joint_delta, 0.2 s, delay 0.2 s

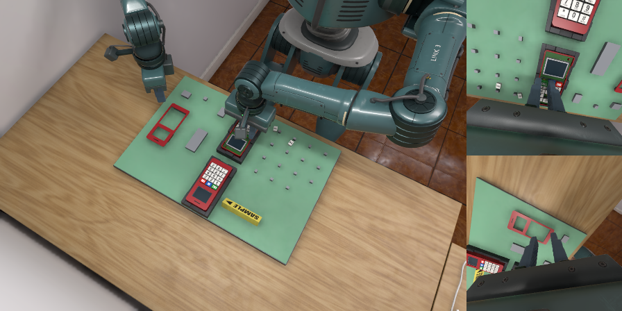R joints 104 61 -110 113 -87 80 -80, 418 -277 114, 0 0 -100, -77 -64 0, 26. L joints 90 8 -102 97 -91 78 -90, 382 -42 64, 0 0 -100, 0 -100 0, 14. Torso joints 414. Base. Camera 791 139 838, -39 -21 -90, -49 87 1

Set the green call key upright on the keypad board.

L496498497498497498498497 B500500500
